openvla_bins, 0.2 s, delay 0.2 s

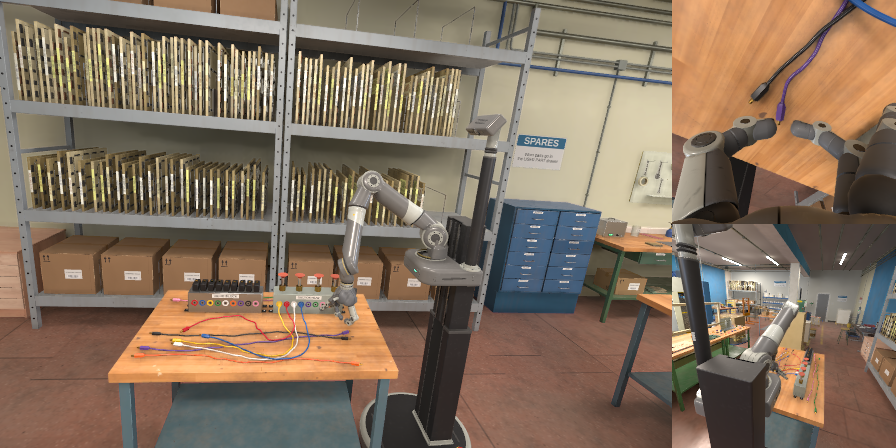R 35 449 1723, -7 95 31, -65 -28 70, 17, tips 0 -21 158, 30 125 157, 0 19 160, -30 125 157. Base. Camera 925, 8 -97 -24

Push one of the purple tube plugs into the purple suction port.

126 143 131 128 128 128 28 128 128 128 128 128 128 128 128 128 128 128 128 128 128 128
